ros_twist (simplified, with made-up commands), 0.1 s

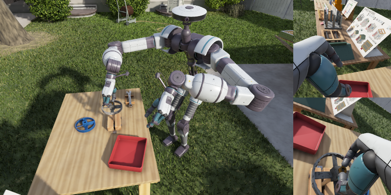R 786 2 1063, 0 0 -100, 86 51 0, 7, tips 24 38 134, 26 76 136, 9 54 93. L 758 361 1168, 55 -34 -77, -52 -86 1, 34, tips 21 -20 153, 22 -95 154, 8 -54 93. Base. Camera 1174 859 1786, -51 -63 -59, -78 62 1

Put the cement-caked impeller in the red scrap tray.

right_twist: {linear: {x: 0.007, y: 0.000, z: 0.004}, angular: {x: 0.00, y: -0.01, z: 0.29}}
right_gripper: {position: 0.008}
right_thumb: {thumb_x: 0.000, thumb_y: 0.000, thumb_z: 0.000}
right_index: {index_x: 0.002, index_y: -0.013, index_z: 0.000}
right_middle: {middle_x: 0.000, middle_y: 0.000, middle_z: 0.000}
left_twist: {linear: {x: 0.000, y: 0.000, z: 0.000}, angular: {x: 0.00, y: 0.00, z: 0.00}}
left_gripper: {position: 0.034}
left_thumb: {thumb_x: 0.000, thumb_y: 0.000, thumb_z: 0.000}
left_index: {index_x: 0.000, index_y: 0.000, index_z: 0.000}
left_middle: {middle_x: 0.000, middle_y: 0.000, middle_z: 0.000}
cmd_vel: {linear: {x: 0.000, y: 0.000}, angular: {z: 0.00}}
